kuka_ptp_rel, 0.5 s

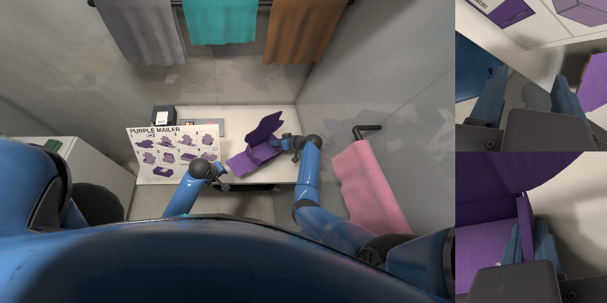R joints 11 15 75 43 -77 -53, 602 -164 26, 36 61 -71, 66 -70 -27, 13. L joints -22 -19 131 5 -92 66, 351 86 79, 28 -21 -94, 63 -69 35, 50. Torso joints 754. Base. Camera 94 10 801, 47 7 -88, 15 -99 0

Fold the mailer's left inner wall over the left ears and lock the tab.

R: PTP_REL {A1 -2.18, A2 -4.04, A3 6.52, A4 -4.90, A5 4.90, A6 -1.12}
R: GRIP(3.7)
L: PTP_REL {A1 -6.92, A2 -0.06, A3 -5.87, A4 -8.65, A5 17.15, A6 9.00}
